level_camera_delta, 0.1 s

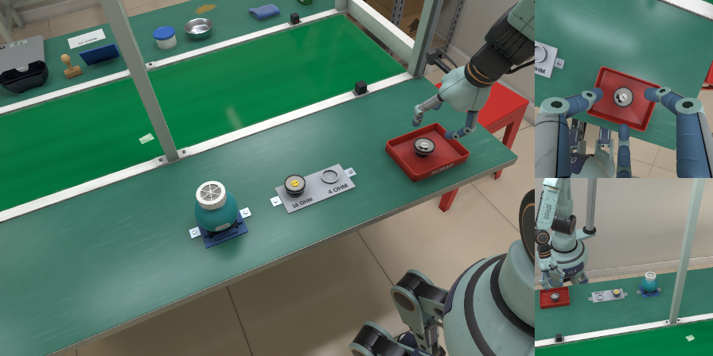R 321 594 619, -21 94 25, 96 16 22, 68, tips 0 -42 146, 35 21 146, -37 22 146. Base. Camera 709, -6 78 63, 100 8 0

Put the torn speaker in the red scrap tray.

R508464491499500500501t500500500i500500500m501499500 B500500500
